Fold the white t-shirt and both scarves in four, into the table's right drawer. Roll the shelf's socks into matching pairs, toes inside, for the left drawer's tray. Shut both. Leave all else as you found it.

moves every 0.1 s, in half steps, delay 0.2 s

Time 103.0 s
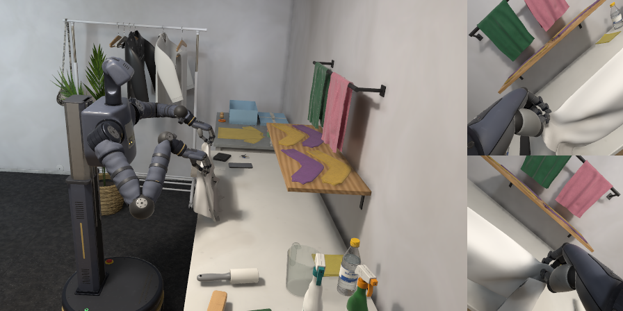C520 R477668651530595503595470510000t517551619i523563627m502554624r487551622l472553609e426679591 L476668752529596497405530510000t517449620i523439627m502447624r488451621l472449609e394651827

R499438506e504450460 L497444510
R497440506e499434448 L495446510
R495438506e494426439 L495444510
R493438505e488426439 L491444509
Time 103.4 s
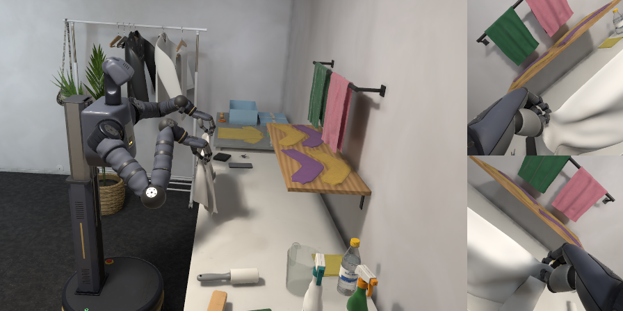C520 R477654651530595503595470510000t517551619i523563627m502554624r487551622l472553609e436666591 L476654752529596497405529509000t517449620i523439627m502447624r488451621l472449609e400650826

R491438505e480424440 L489442511
R491454505e471448443 L491458511
R495480506 L495486510
hold
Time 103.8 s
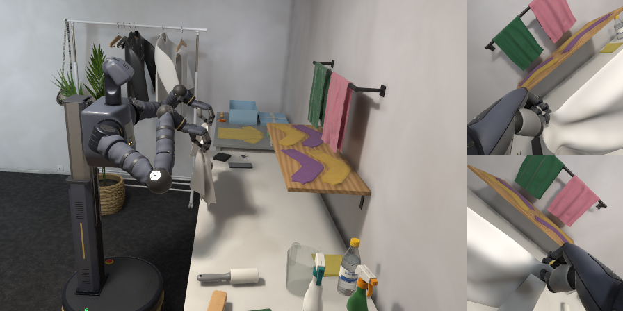C520 R475641651530595503595470510000t517551619i523563627m502554624r487551622l472553609e440648588 L474641752529596497405529509000t517449620i523439627m502447624r488451621l472449609e407648824

hold
hold
hold
hold
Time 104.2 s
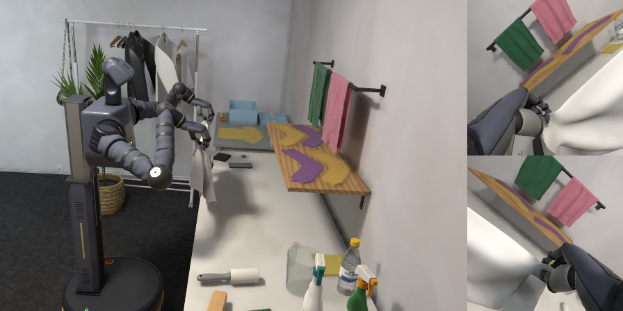C520 R475641651529596503595470510000t517551619i523563627m502554624r487551622l472553609e441648588 L474641752529596497405529509000t517449620i523439627m502447624r488451621l472449609e407648824

R501500506 L499506508
hold
hold
hold
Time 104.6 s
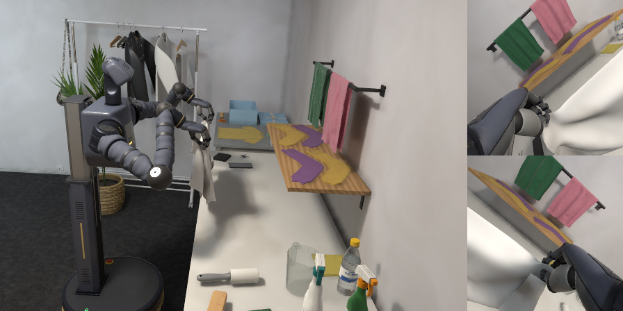C520 R474640651530595503595470510000t517551619i523563627m502554624r487551622l472553609e441648588 L474641751529596497405529509000t517449620i522439627m502447624r488451621l472449609e407648824

hold
hold
hold
hold
